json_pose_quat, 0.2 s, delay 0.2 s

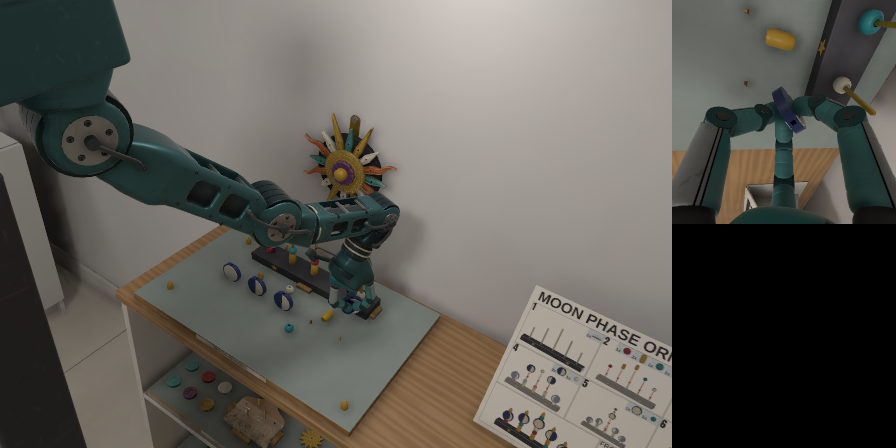R 523 -189 96, 16 -4 -99, 90 -41 16, 8, tips 0 -10 150, 16 9 153, -8 5 149. Base. Camera -302 -552 952, 72 37 -58, 50 -86 8
{"arm": {"position": [0.523, -0.189, 0.096], "rotation": [0.061, 0.837, 0.541, 0.056], "gripper": 0.008, "thumb": [0.000, -0.010, 0.150], "index": [0.016, 0.009, 0.153], "middle": [-0.008, 0.005, 0.149]}, "base": [0.000, 0.000, 0.000]}

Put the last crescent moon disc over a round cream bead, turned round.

{"arm": {"position": [0.538, -0.186, 0.118], "rotation": [0.072, 0.661, 0.746, 0.035], "gripper": 0.000, "thumb": [0.000, -0.005, 0.147], "index": [0.001, 0.000, 0.144], "middle": [-0.001, 0.001, 0.145]}}
